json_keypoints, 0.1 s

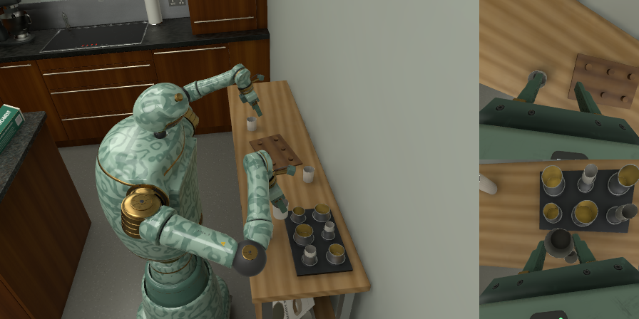R 443 -8 137, 32 16 -93, 42 -91 -1, 52. L 323 610 135, 32 14 -94, 41 -91 1, 64. Base. Camera 453 -898 1028, -12 78 -62, 99 10 -6
{"right": {"points": [404.0, -27.5, 249.1, 427.9, 24.0, 137.5, 457.7, -41.0, 136.8]}, "left": {"points": [284.5, 593.4, 247.2, 340.0, 571.8, 134.9, 305.4, 648.0, 134.4]}, "base": [0.0, 0.0, 0.000]}

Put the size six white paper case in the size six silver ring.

{"right": {"points": [441.7, -54.8, 248.3, 469.2, -5.9, 136.7, 495.5, -70.6, 136.6]}, "left": {"points": [265.5, 619.0, 226.6, 321.8, 601.3, 114.1, 283.2, 675.6, 114.2]}}
